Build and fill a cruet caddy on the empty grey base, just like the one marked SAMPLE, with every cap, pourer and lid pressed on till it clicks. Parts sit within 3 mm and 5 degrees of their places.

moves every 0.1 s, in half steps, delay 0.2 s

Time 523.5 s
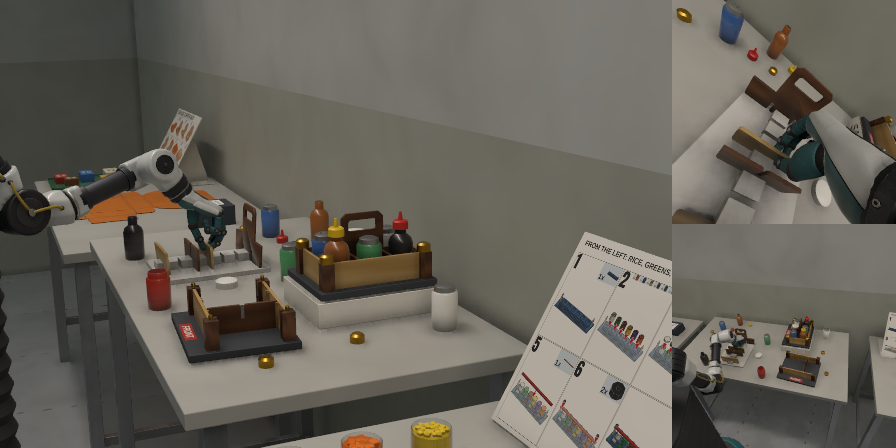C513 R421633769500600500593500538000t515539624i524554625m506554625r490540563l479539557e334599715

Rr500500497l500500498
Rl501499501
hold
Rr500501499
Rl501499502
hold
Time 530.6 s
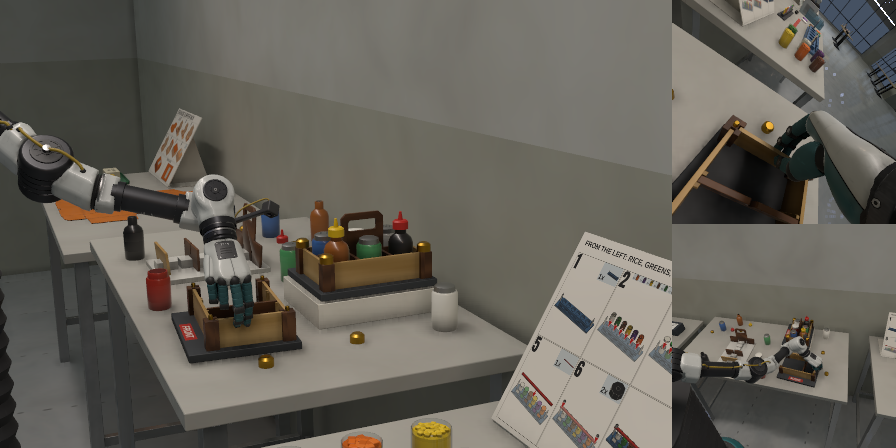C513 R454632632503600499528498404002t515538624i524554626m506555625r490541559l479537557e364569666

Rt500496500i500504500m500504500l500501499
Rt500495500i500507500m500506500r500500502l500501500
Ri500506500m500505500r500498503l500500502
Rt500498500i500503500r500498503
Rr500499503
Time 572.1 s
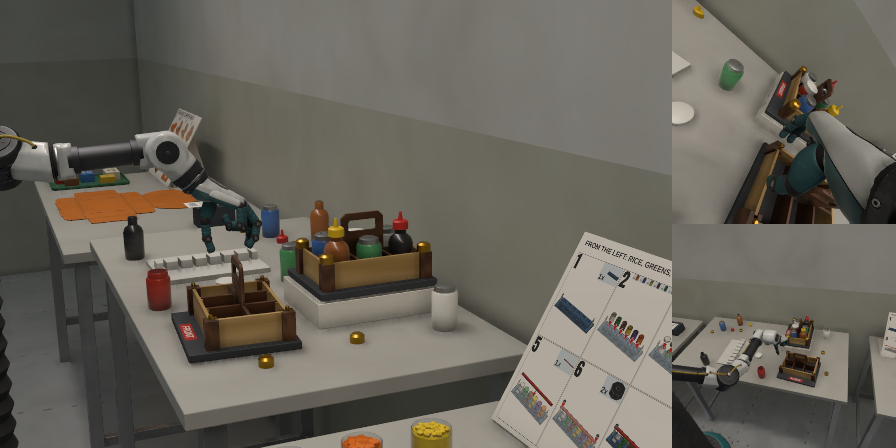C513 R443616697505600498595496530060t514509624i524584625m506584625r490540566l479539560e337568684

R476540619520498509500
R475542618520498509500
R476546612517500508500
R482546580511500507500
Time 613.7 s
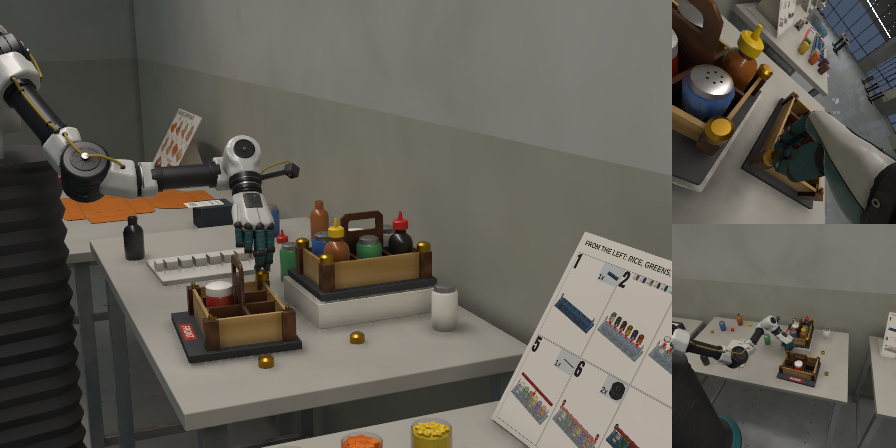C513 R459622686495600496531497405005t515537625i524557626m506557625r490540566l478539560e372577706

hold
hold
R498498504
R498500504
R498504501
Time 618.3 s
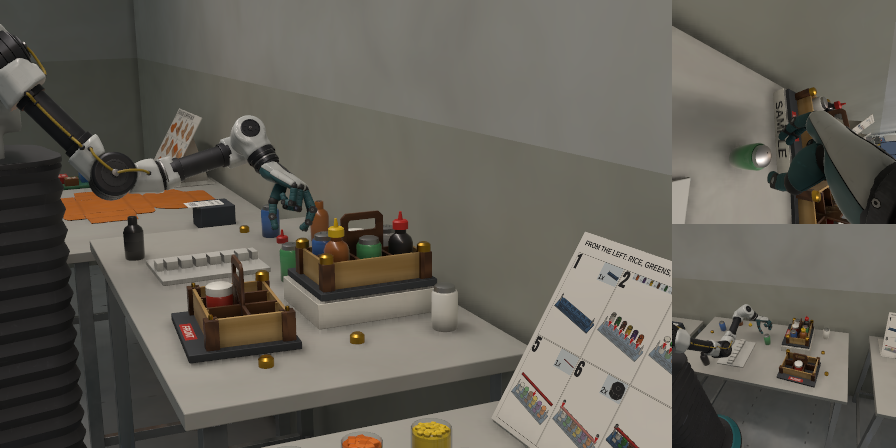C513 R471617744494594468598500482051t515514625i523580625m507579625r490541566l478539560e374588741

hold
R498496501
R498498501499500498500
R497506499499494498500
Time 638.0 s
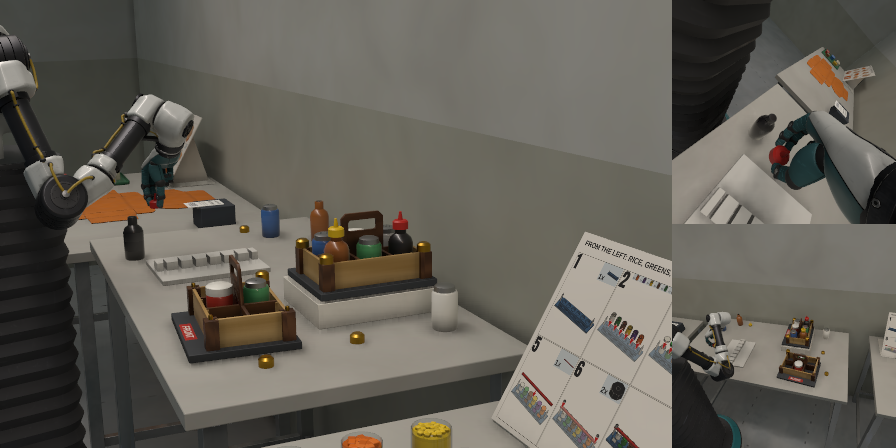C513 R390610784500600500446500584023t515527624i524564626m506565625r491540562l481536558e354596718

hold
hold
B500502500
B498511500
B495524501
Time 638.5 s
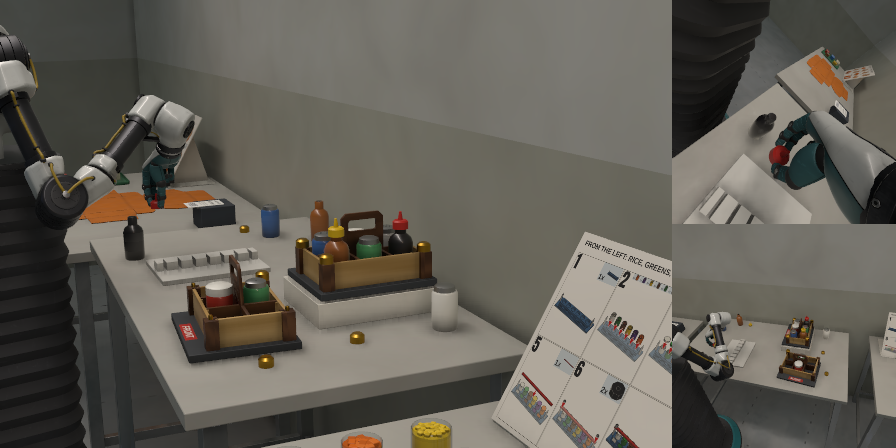C513 R391610784499600500446500584023t515527624i524564626m506565625r491540562l481536558e354596719

B493536501
B492542501
R493496507499500498500 B492543501
B493536501
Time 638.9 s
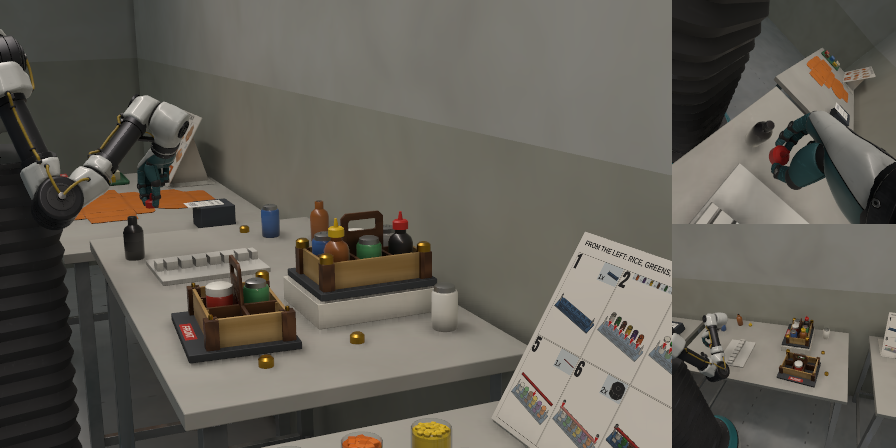C513 R383610793499600500446500584023t515527624i524564626m506565625r491540562l481536558e344597731

B496524500
B498510500
hold
hold
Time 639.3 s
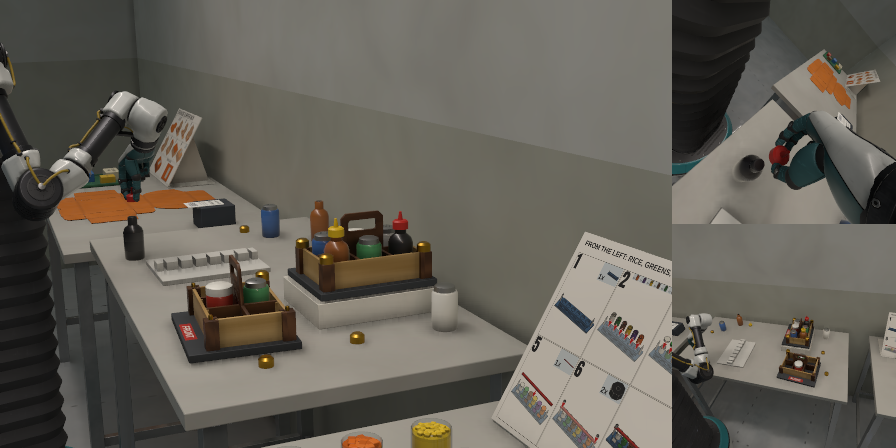C513 R372610805500600499446501584023t515527624i524564626m506565625r491540562l481536558e337595737

hold
hold
hold
hold
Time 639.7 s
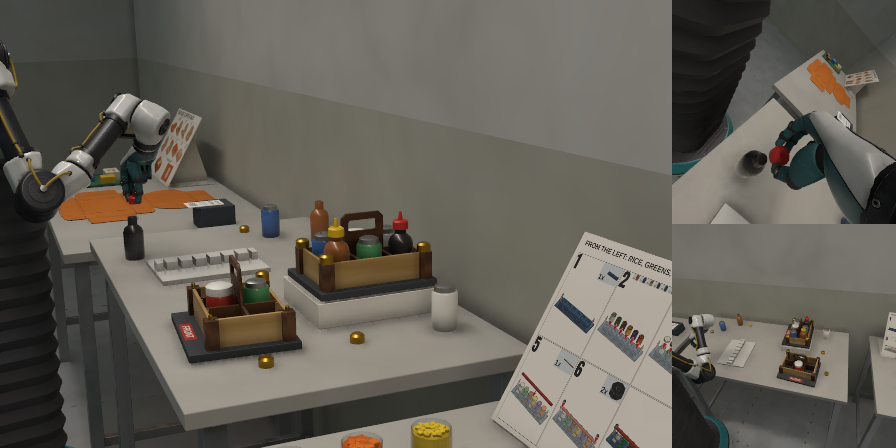C513 R374610802500600500446500584023t515527624i524564626m506565625r491540562l481536558e337596738

hold
hold
hold
hold
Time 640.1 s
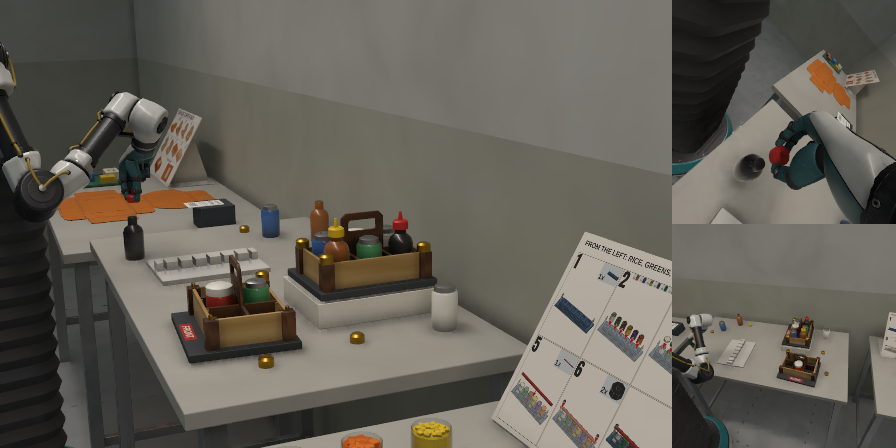C513 R373610804500600500446500584023t515527624i524564626m506565625r491540562l481536558e337596737

R495496496499500503500
R494496487499500506500
R495500484
R498504485
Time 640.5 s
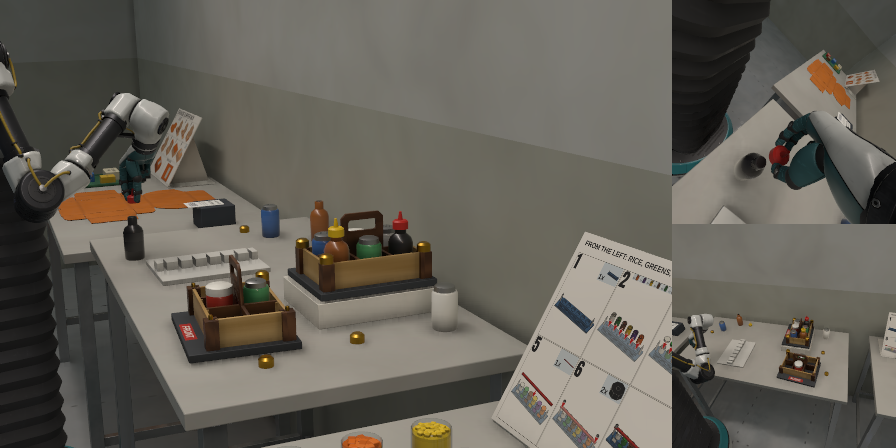C513 R373610802499600499446500584023t515527624i524564626m506565625r491540562l481536558e338594734

R497510492
R497516499
R498524504
R499530503
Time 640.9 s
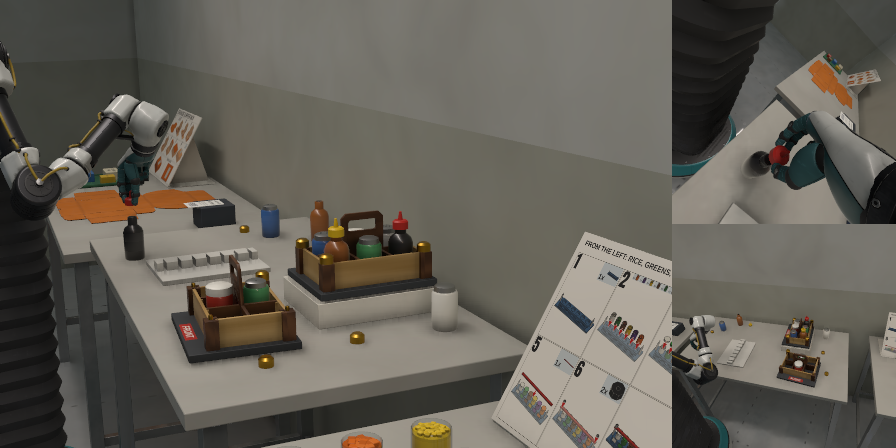C513 R372612799497600499446499584023t515527624i524564626m506565625r491540562l481536558e337593731

R498526501
R498518501
R499512503
R499508503
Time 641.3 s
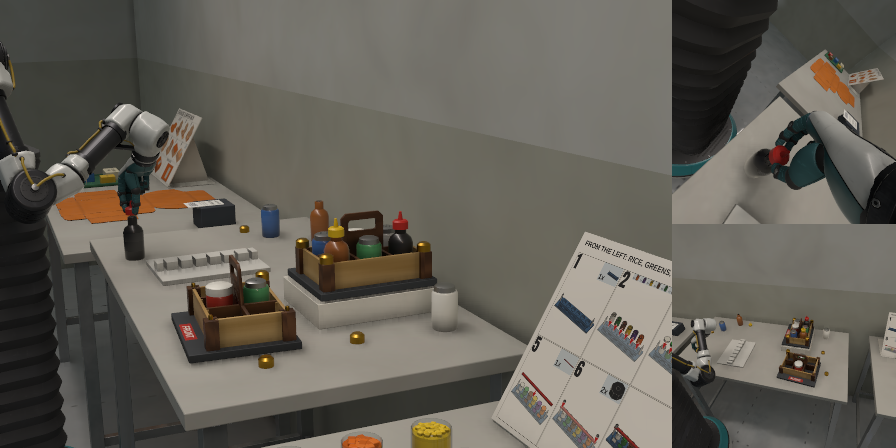C513 R372618799497600499446499584023t515527624i524564626m506565625r491540562l481536558e333595732

R498504501
hold
hold
hold
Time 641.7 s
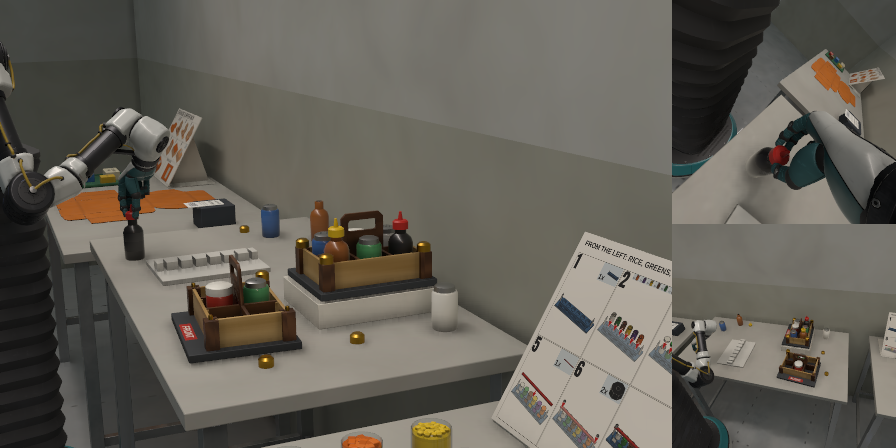C513 R372620799497600499446499584023t514527624i524564626m506565625r491540562l481536558e332596733

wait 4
R497502502
R497508502
R498512501
R499512503
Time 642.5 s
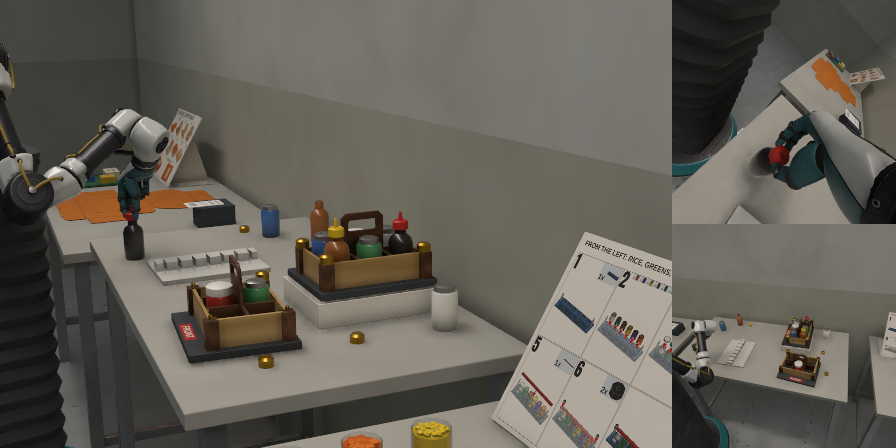C513 R372621799497600499446499584023t514527624i524564626m506565625r491540562l481536558e332596733

R498512501
R498514501
hold
hold
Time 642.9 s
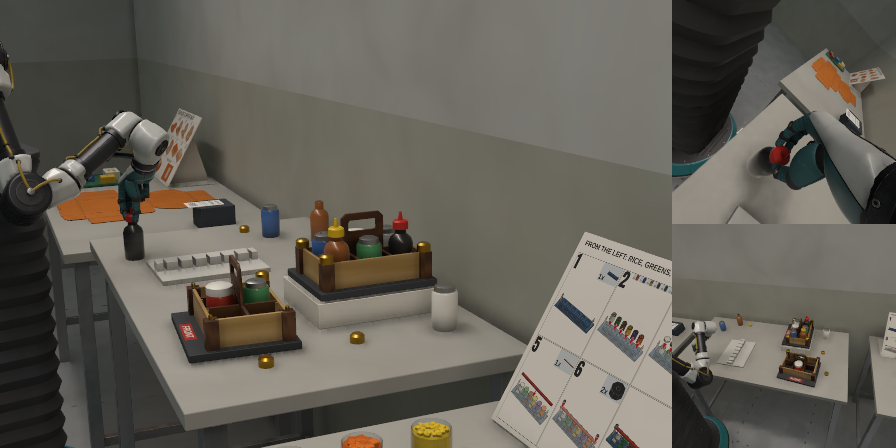C513 R372622800498600500446499584023t515527624i524564625m506564624r491540562l481536558e331597734

hold
R499500498
R499490498
R500480500
R499466503
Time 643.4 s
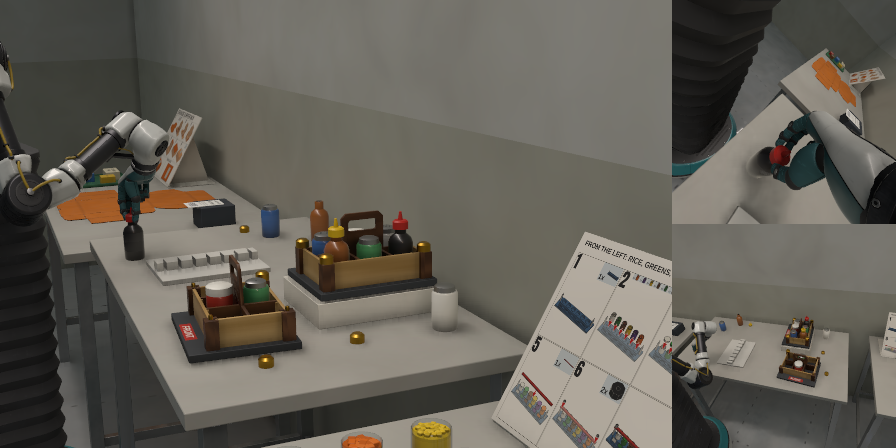C513 R372621799498600499446499584023t515526624i524564625m506564624r491540562l481536558e331596733

R498450504
R498446504
R499460503
hold
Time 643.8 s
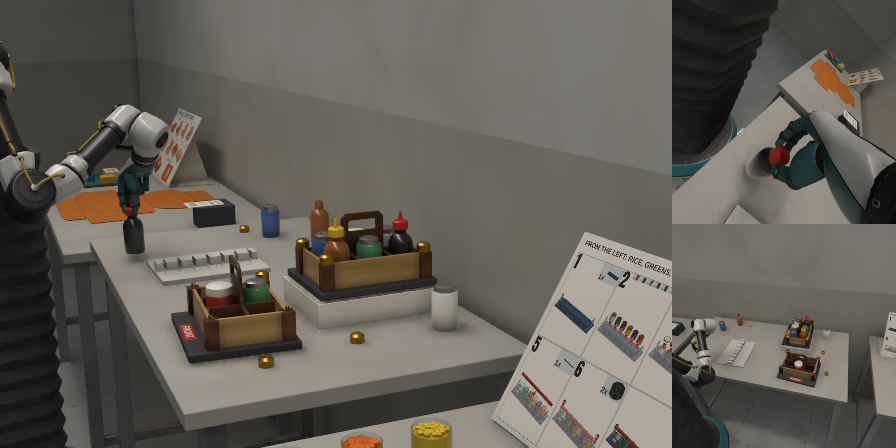C513 R372614799497600499446499584023t515526624i524564625m506564625r491540562l481536558e336593731

hold
hold
hold
hold
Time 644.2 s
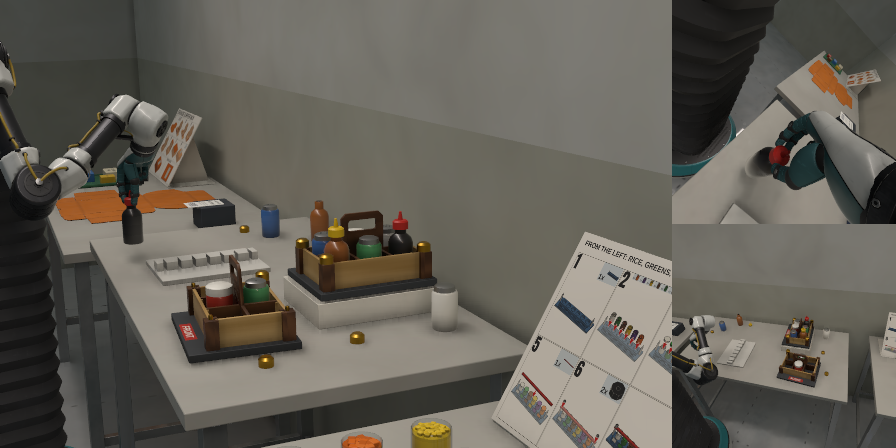C513 R372611799497600499446499584023t515526624i524564626m506564625r491540562l481536558e337592730

hold
hold
hold
R498462501
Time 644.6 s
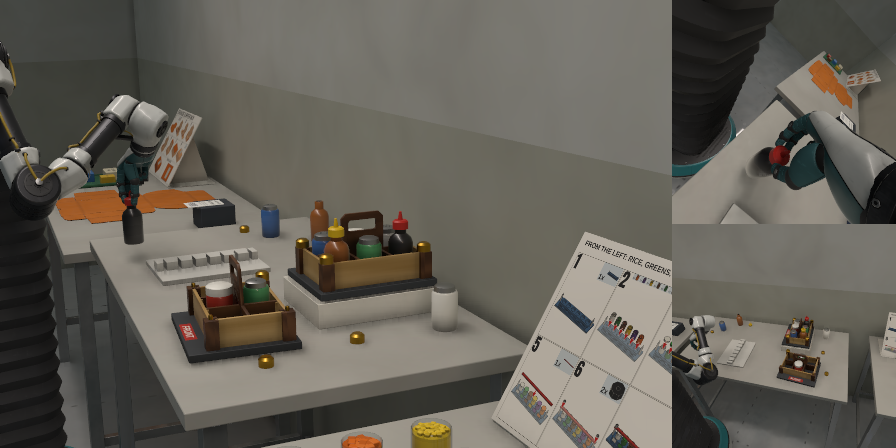C513 R372611799497600499446499584023t515526624i524564626m506564625r491540562l481536558e337592730

R498426501
R499394503
R504378502498502501500
R517374494494514502500
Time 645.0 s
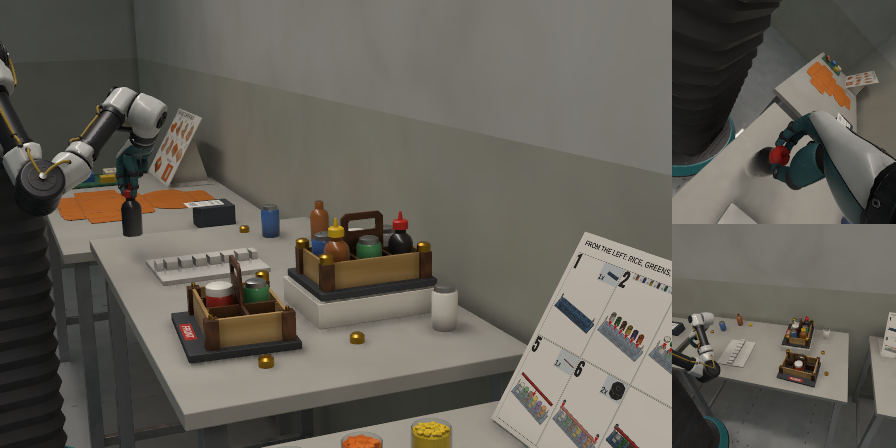C513 R372601799497600499446499584023t515526624i524564626m506564625r491540562l481536558e346585725

R540384484491528501500
R569416471485548502500
R592448458482566505500
R600472448480574506500
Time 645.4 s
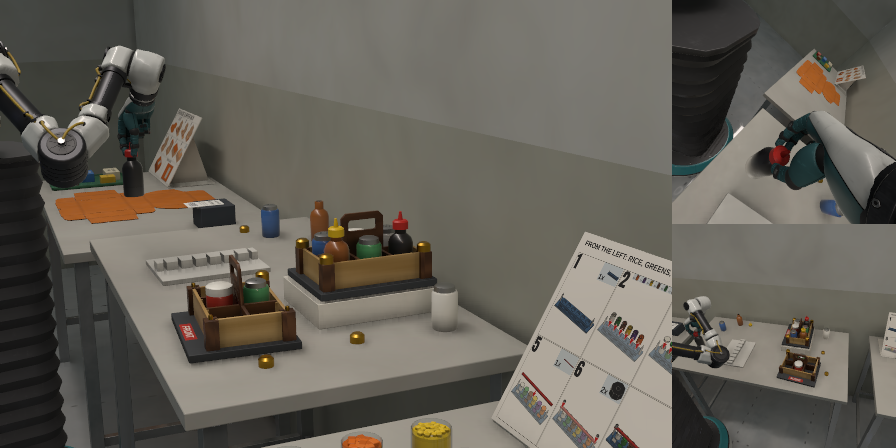C513 R378576796497600495458504591023t515526624i524564626m506564625r491540562l481536558e360566719

R603482442482576505500
R601490439483576503500
R599490432485576502500
R593490429484574501500
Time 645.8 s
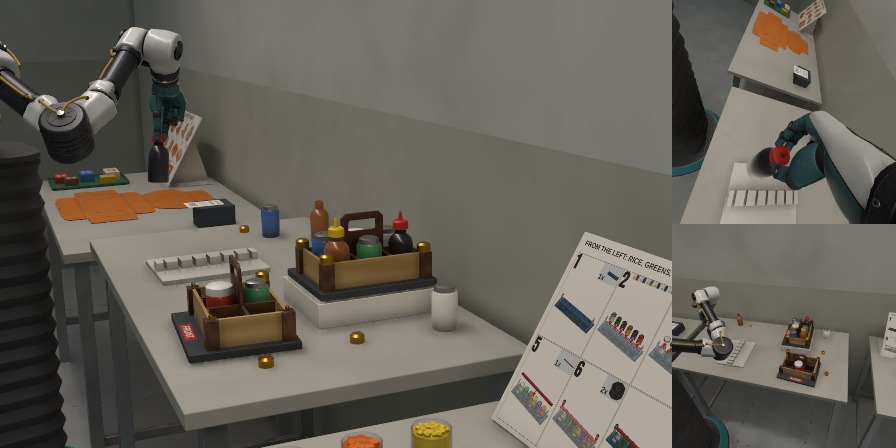C513 R400571784486598485511516598023t515526624i524564626m506564625r491540562l481536558e362556713

R588490423486574500500
R585490418487576499500
R582490413486574497500
R576490407488574496500
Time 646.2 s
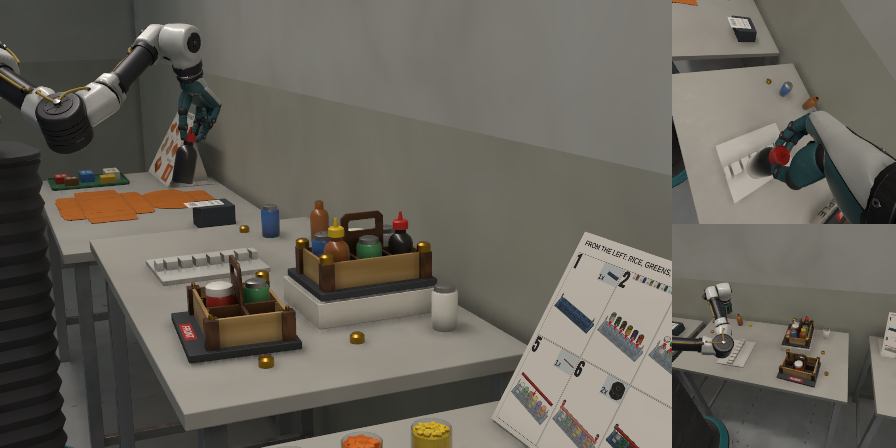C513 R419569768476596486560526576023t515526624i524564626m506564625r491540562l481536558e362551710

R569490404490574495500
R565488397489572493500
R560488393489572493500
R556490386489574490500
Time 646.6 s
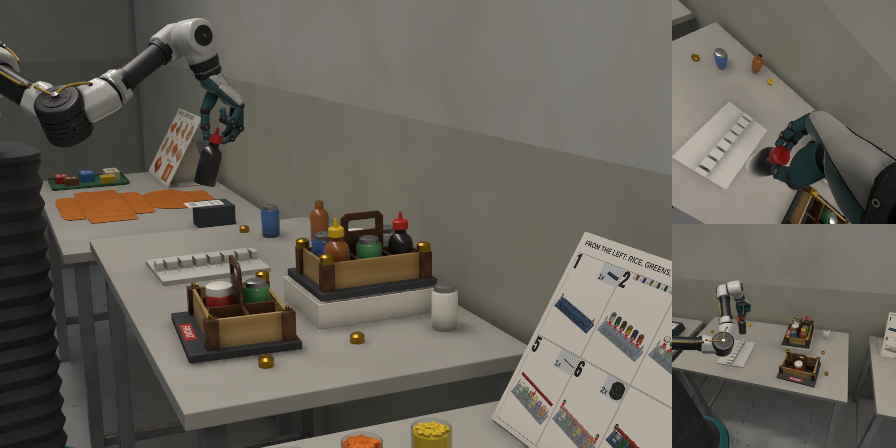C513 R436568748473596494591528531023t515526624i524564626m506564625r491540562l481536558e363549710

R548490382490574488500
R539490378490572488500
R531488374490572488500
R523490372489570486500
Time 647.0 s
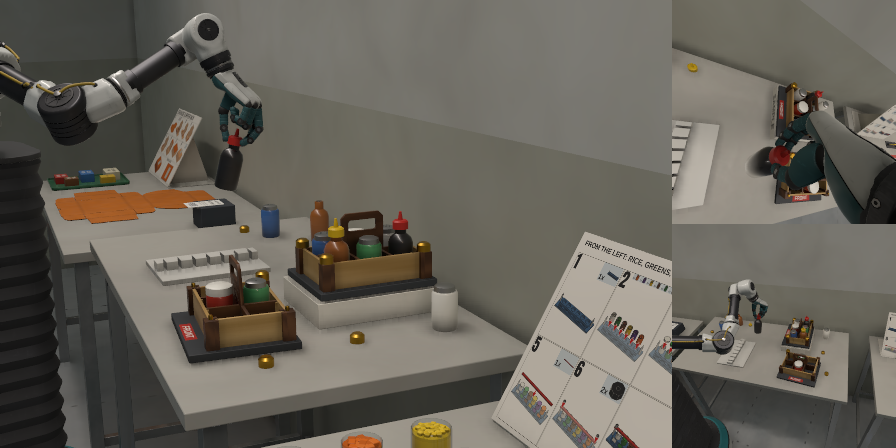C513 R448566723478598502595522477023t515526624i524564626m506564625r491540562l481536558e364548711

R517492373489568483500
R510500373489566483500
R502518380489562486500
R499558406488548489500
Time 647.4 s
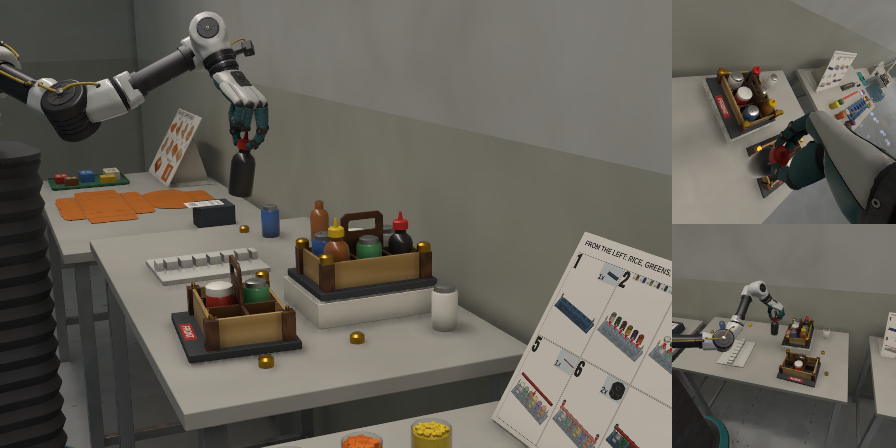C513 R454564696491599505572510432023t515526624i524564626m506564625r491540562l481536558e366547713

R498594437490532492500
R497618469493516497500
R495624492496506498500
R493608504
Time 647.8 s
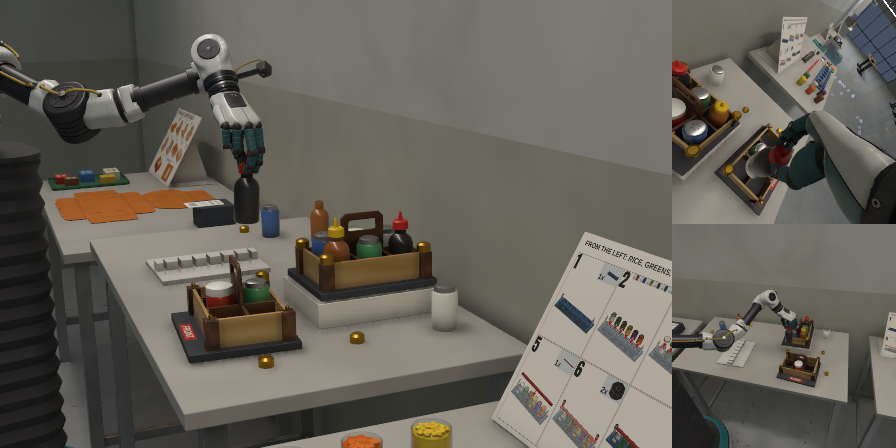C513 R455579677500600501548501412023t515526624i524564626m506564625r491540562l481536558e365552714

R493582504
R492542503
hold
hold
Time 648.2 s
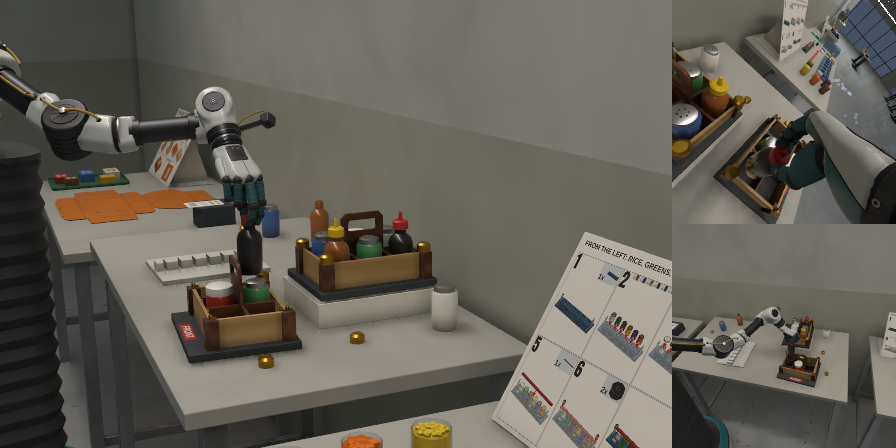C513 R455600676500600500547500412023t515526624i524564626m506564625r491540562l481536558e363559716

hold
hold
hold
hold
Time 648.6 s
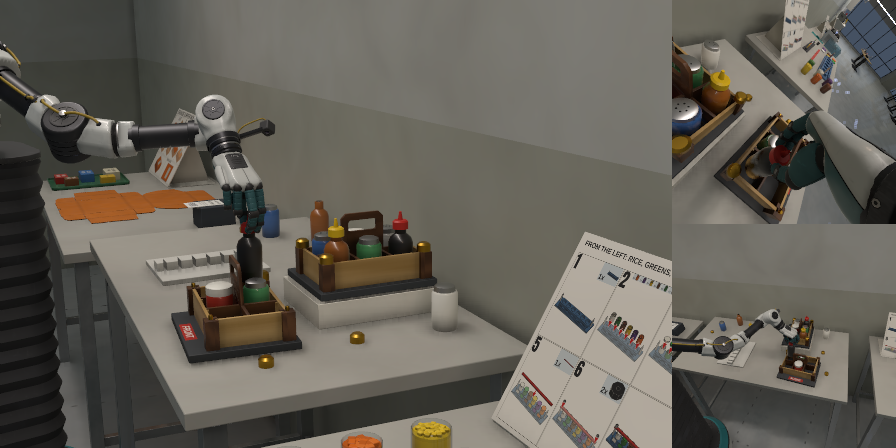C513 R455601676500600500547500412023t515526624i524564626m506564625r491540562l481536558e362559715

R492494503
hold
hold
R495492503500500500500
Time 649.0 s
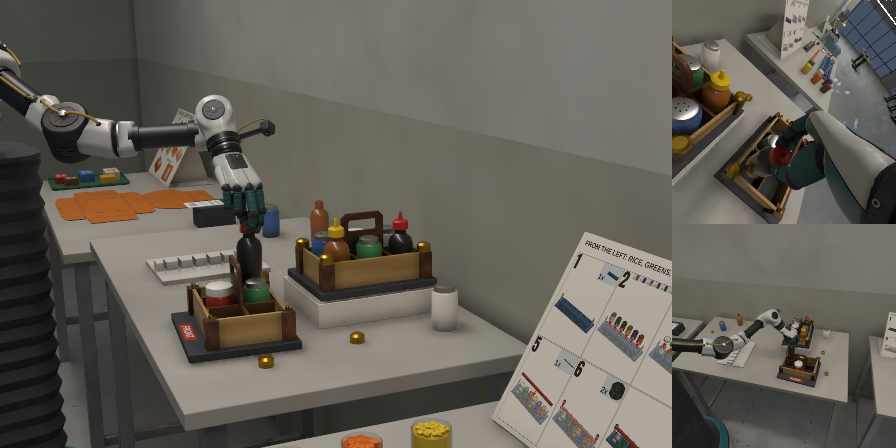C513 R455601677500600500547500412023t515526624i524564626m506564625r491540562l481536558e362559715

hold
hold
hold
R493500500499500498500
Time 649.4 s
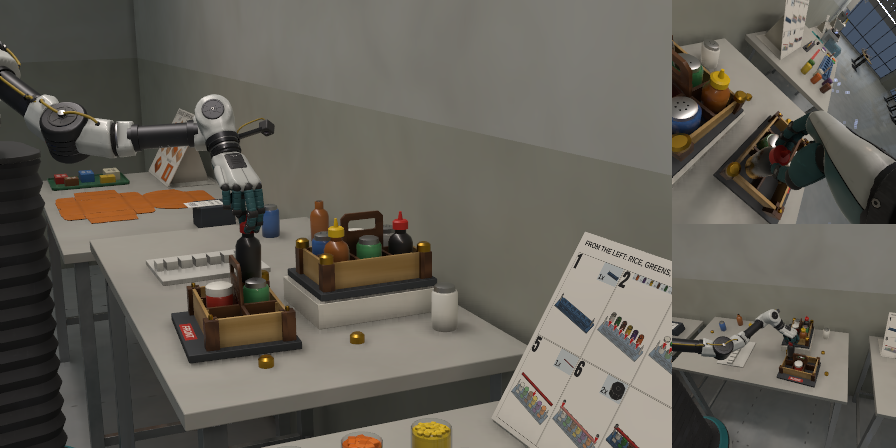C513 R455601677500600500547500412023t515526624i524564626m506564625r491540562l481536558e362559715

R490506499498500497500
R490522499
R494536502
R495548503
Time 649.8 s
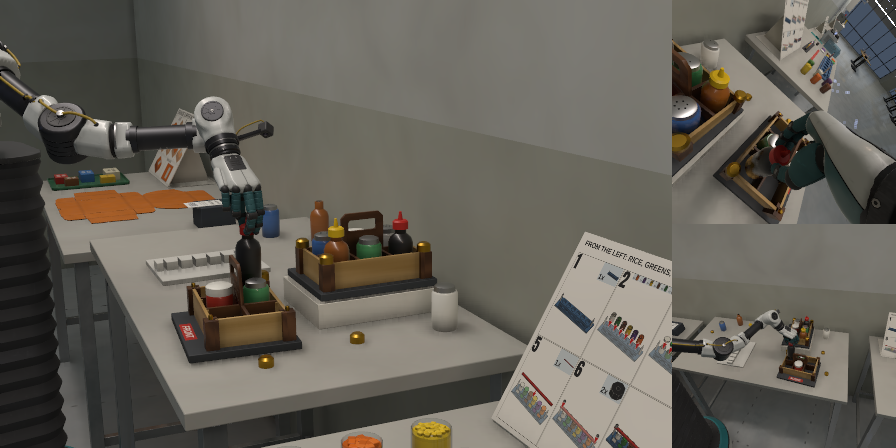C513 R454602676501600499547498412023t515526624i524564626m506564625r491540562l481536558e360560713

R497548502
R495540503
R495524503
R495508503
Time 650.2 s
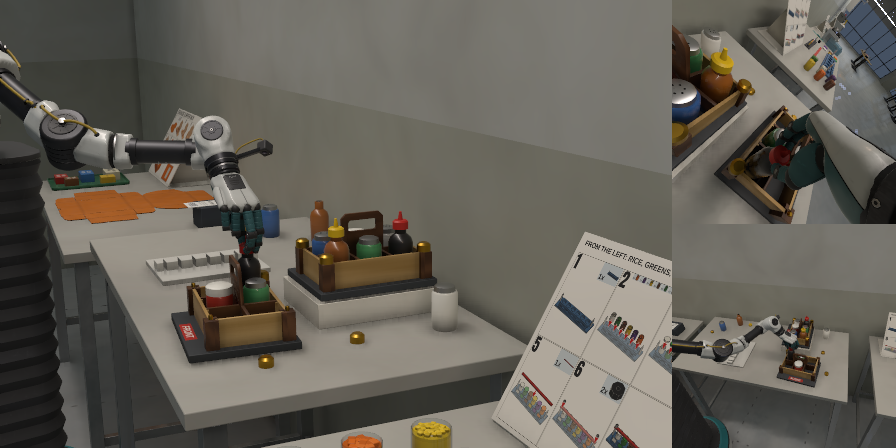C513 R454613676501600499547499412023t515527624i524564626m506564625r491540562l481536558e361564718

hold
hold
hold
hold
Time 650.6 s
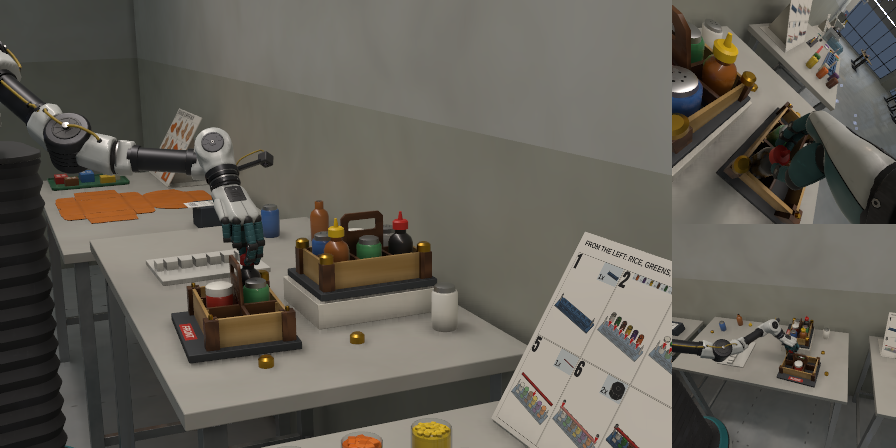C513 R454616676501600499547499412023t515526624i524564626m506564625r491540562l481536558e361565719

hold
R496492500
hold
hold
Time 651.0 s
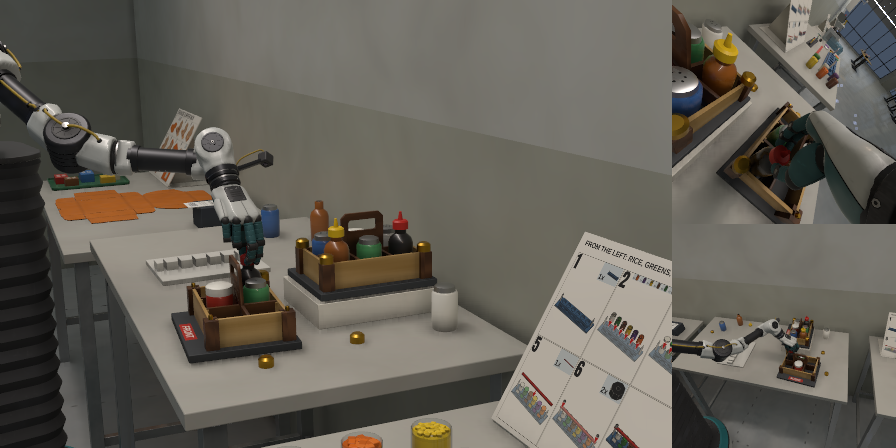C513 R454616676501600499547498412023t515527624i524564626m506564625r491540562l481536558e362564719

hold
hold
R494498502
R494502502
R495502503
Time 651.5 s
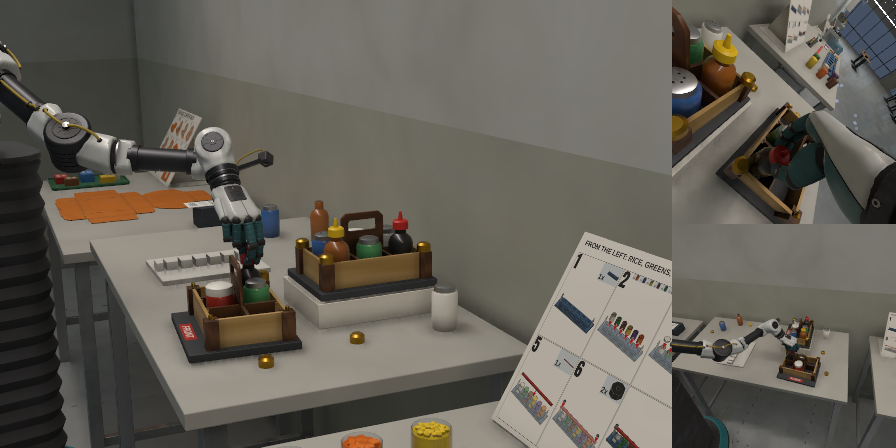C513 R454616676501600499547498412023t515527624i524564626m506564625r491540562l481536558e362564719

hold
hold
hold
Rt501510498i499495499m500495499l500499501
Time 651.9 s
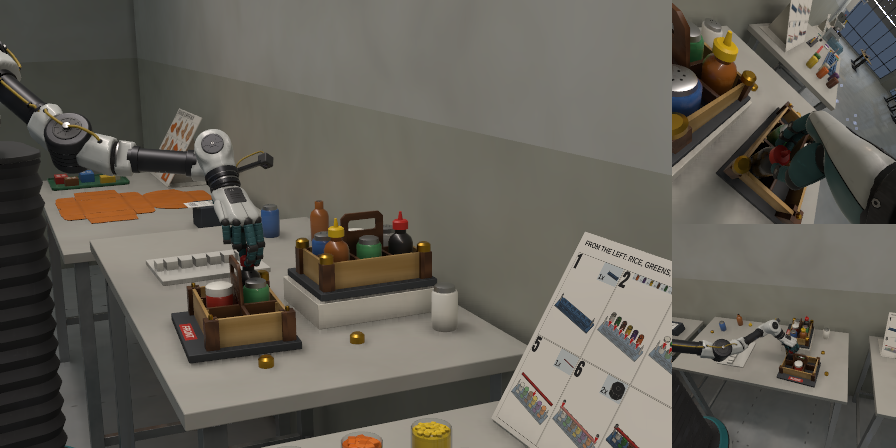C513 R454617676501600499547498412023t515527624i524564626m506564625r491540562l481536558e362565720

Rt501500500i500499500m500499500l500501500
Rt500498500i500502500m500502500l500501500
Rt500496500i500504500m500504500
R497498502t500494500i500510500m500508500r500500501
Rm500508500r500500502l500501501
Rt500498500i500505500m500505500l499501500
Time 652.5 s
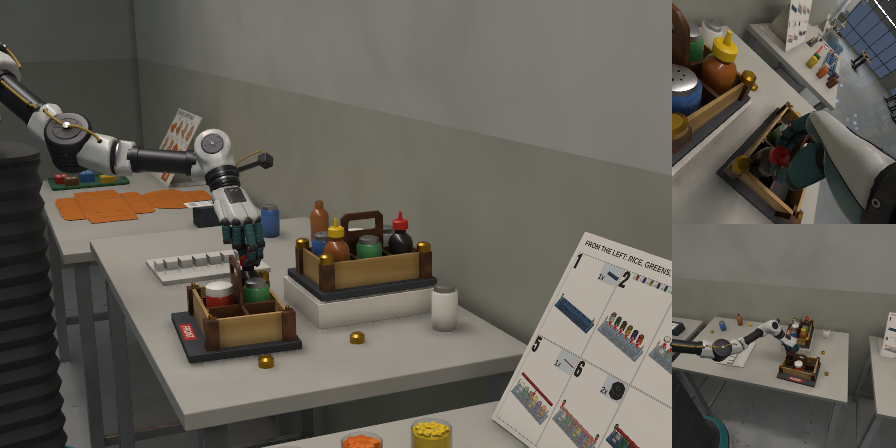C513 R454617676501600499547498412030t515523624i524567626m506568625r491541562l480537558e362565720

Rr500500502l499501500
Ri500499500r499500502l500501500
hold
Rr500500502l500501501
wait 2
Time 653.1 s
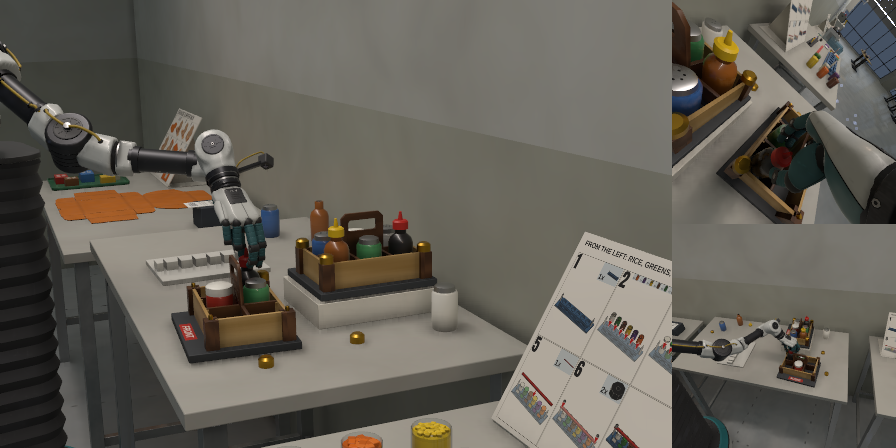C513 R454617676501600499547498412039t515520624i524573626m506574625r490541566l479538559e362565720

R494474502
R494450502
R494428502
R494418509502498499500
R491426539502488499500
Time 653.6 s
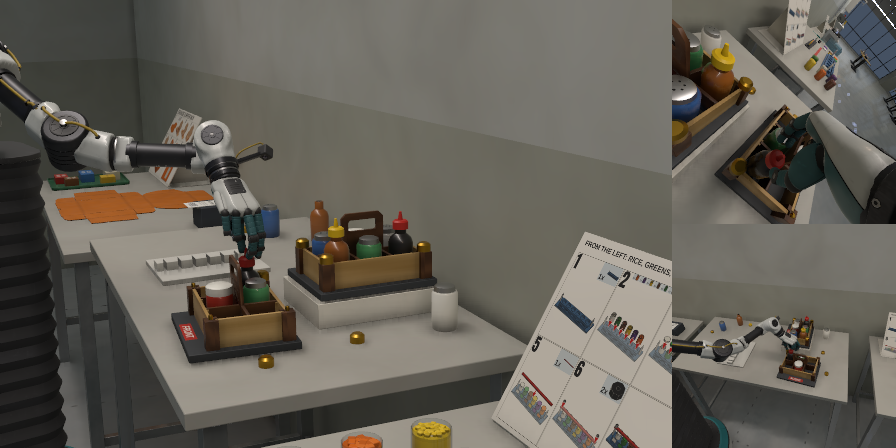C513 R454609676501600499547498412039t515520624i524573626m506574625r490541566l479539560e360562715

R487444577500478500500
R483472608501468502500
R483494622501462502500
R483510629501460502500
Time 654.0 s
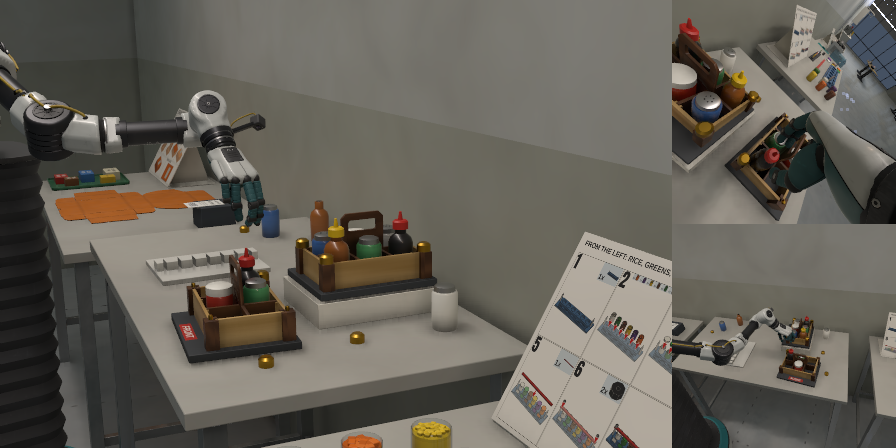C513 R452598690502600499559498420039t515520624i524573626m506574625r490541566l479539560e354554704

R484516631501460502500
R484518631503460501500
R484516628503460501500
R484516628501460502500
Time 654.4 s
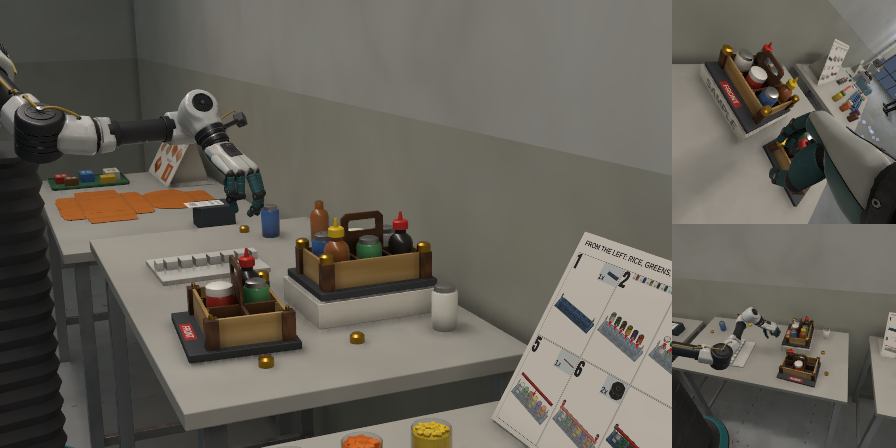C513 R449601717501600499580498440039t515520624i524573626m506574625r490541566l479539560e351560705

R484516628501462502500
R484516628500462500500
R484516628500460500500
R485516630500460500500
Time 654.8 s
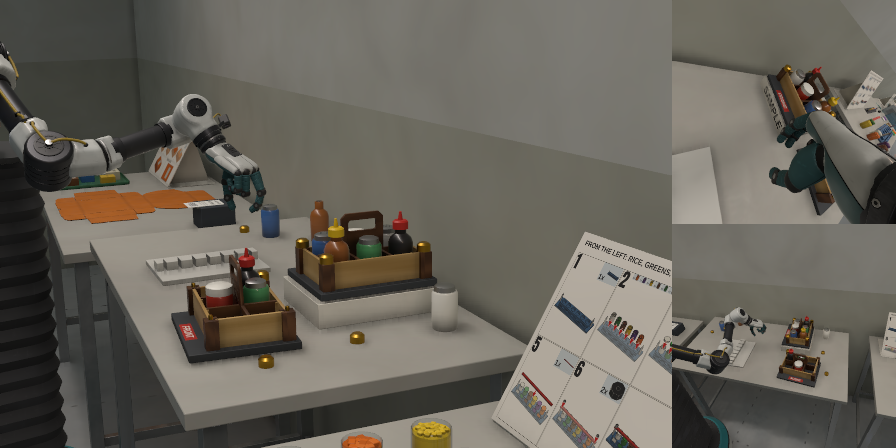C513 R446605744501600500594499466039t515520624i524573626m506574625r490541566l479539560e351577720

R484514628500460500500
R484516628500462500500
R484516628500462500500
R484516628500460500500
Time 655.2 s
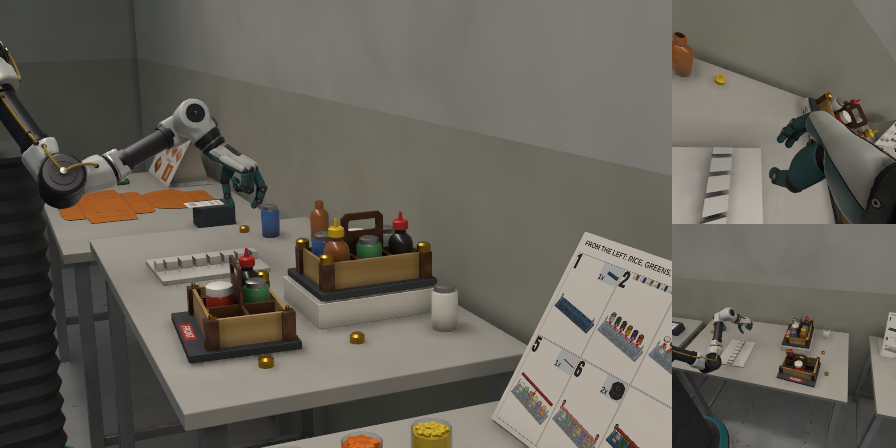C513 R443609772501600500600499494039t515520624i524573626m506574625r490541566l479539560e350590742

R483516627502460499500
R483516627503460501500
R483514627500462500500
R483514627500462500500
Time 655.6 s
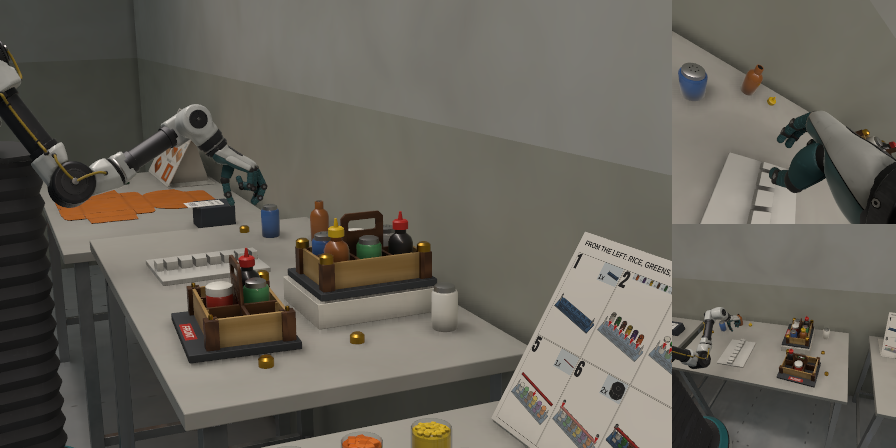C513 R440613799500600500597500524039t515520624i524573626m506574625r490541566l479539560e348594765

R482514625500460500500
R482514628502460499500
R482514628502462499500
R482516625500462500500
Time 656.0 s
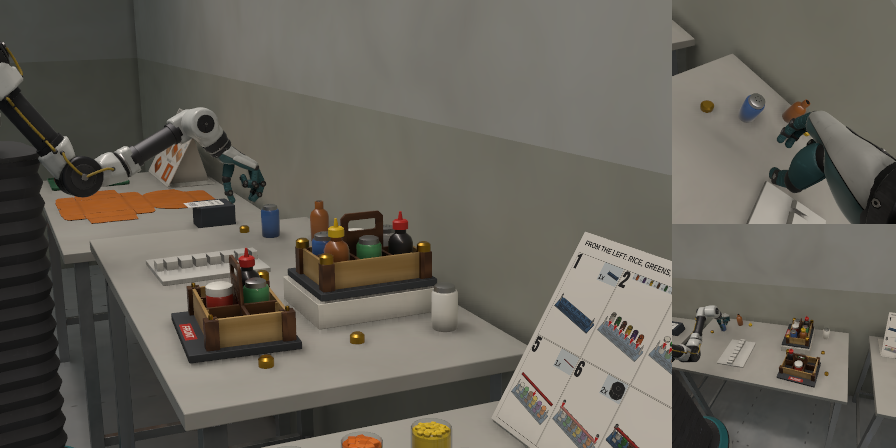C513 R437617827500600500586500551039t515520624i524573626m506574625r490541566l479539560e346591785

R484518624500462500500
R484530621502462499500
R484544612502466499500
R488556574502478499500
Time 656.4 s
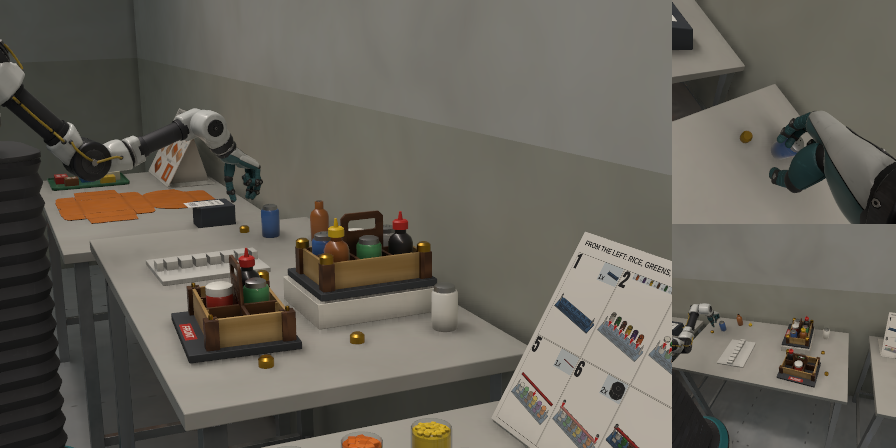C513 R434622854500600500568501573039t515520624i524573626m506574625r490541566l479539560e348583800

R494562532502490499500
R498546504
R498516497
hold
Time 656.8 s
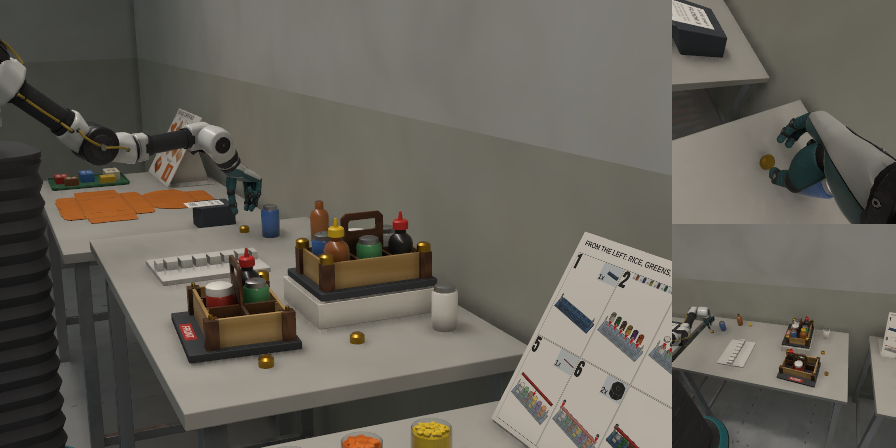C513 R433634864500600500560500580039t515520624i524573626m506574625r490541566l479539560e351577805

hold
hold
hold
R500498500
R502500499
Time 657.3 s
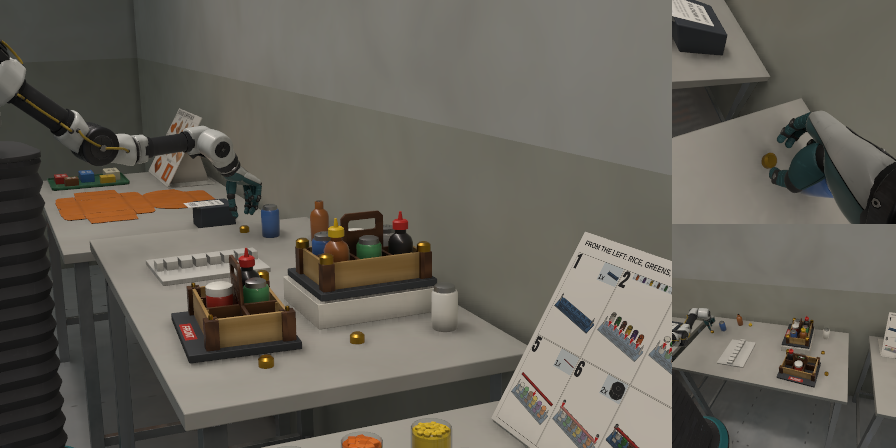C513 R433634864500600500560500580039t515520624i524573626m506574625r490541566l479539560e350577805

hold
hold
hold
R497506499500494500500
R496518498500488500500
